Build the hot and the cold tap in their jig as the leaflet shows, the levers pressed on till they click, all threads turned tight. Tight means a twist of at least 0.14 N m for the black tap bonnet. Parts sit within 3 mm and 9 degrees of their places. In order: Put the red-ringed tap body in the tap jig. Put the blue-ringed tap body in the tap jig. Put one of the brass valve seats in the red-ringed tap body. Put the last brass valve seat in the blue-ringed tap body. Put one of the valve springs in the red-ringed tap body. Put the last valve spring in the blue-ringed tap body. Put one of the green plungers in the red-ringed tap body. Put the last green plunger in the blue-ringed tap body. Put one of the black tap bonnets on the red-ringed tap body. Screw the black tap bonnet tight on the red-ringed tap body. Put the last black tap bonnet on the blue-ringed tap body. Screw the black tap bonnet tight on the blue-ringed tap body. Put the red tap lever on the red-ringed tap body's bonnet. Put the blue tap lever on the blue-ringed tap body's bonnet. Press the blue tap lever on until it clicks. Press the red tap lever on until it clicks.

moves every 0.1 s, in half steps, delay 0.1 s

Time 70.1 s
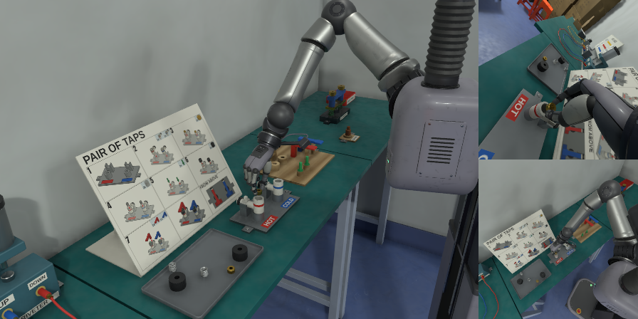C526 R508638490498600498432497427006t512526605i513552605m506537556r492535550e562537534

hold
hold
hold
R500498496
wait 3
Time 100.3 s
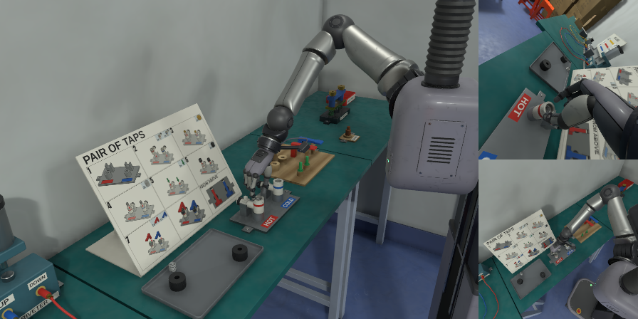C526 R508641489498600498432498427016t513520605i512559605m506537558r492534553e565548544

Rm500499503
Rm499500502
R500498498
hold
R496492494
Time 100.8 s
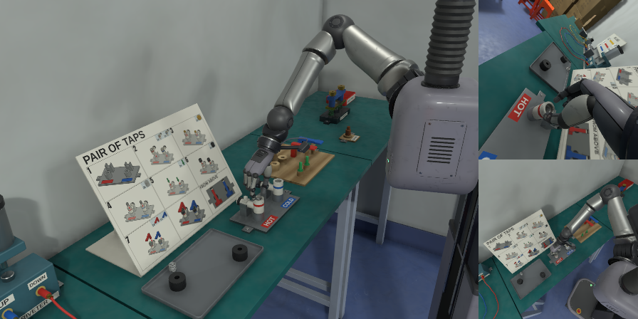C526 R508641489498600498432498427015t513520605i513558605m505537562r492534555e565548544

R489484487
R474480474500498500500
R459486457
R442498440502496500500
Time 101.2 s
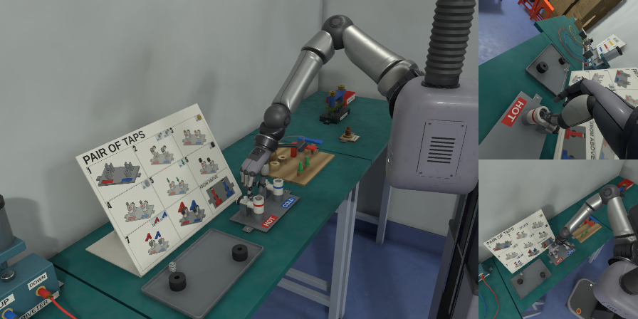C526 R506639487499600498432498427015t513520605i513558605m505537562r492534555e564548544

R425510425502496500500
R414516414500496500500
R409520410500496500500
R409522410500496500500
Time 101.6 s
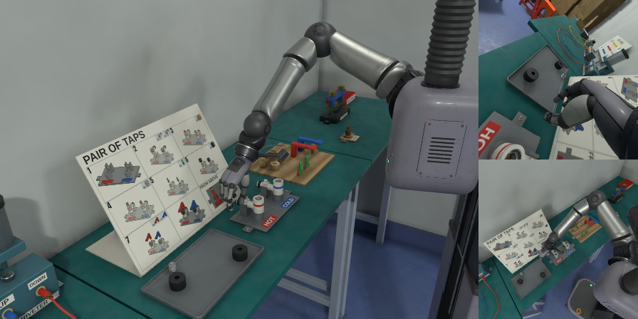C526 R492640473499600499434499425015t513520605i513558605m505537563r492534555e552551534

R409522410500496500500e431572431
R409522410500496500500e439578426
R409522410500496502500e446580418
R412522412502496502500e451584405
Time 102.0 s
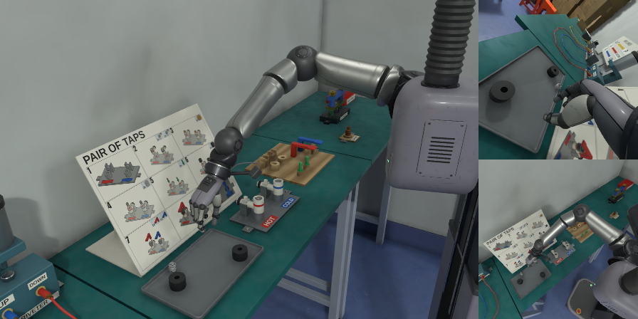C526 R475645457500600499436500423015t513520605i513558605m505537563r492534555e539564522

R414522416502496502500e461582397
R427520429
R442514444500498502500
R463508464
